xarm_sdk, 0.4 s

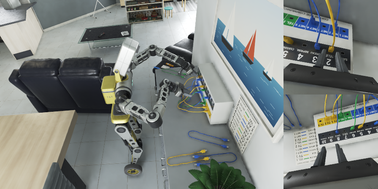R 537 -158 1203, 86 0 -51, 0 100 0, 30. L 667 159 1130, 71 0 -71, 1 100 0, 30. Base. Camera 261 -1130 2114, -5 74 -67, 99 -2 -10
right.set_servo_cartesian([536.7, -157.6, 1202.8, -179.8, 59.2, -179.9])
right.set_gripper_position(230)
left.set_servo_cartesian([666.9, 159.0, 1129.8, 179.7, 44.8, 179.5])
left.set_gripper_position(230)
base.move(0.0, 0.0, 0.0)

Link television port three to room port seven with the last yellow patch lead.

right.set_servo_cartesian([536.5, -159.8, 1203.2, -180.1, 60.1, -180.1])
left.set_servo_cartesian([616.2, 158.9, 1176.4, 179.8, 44.9, 179.5])
base.move(-0.2, 0.0, 0.0)
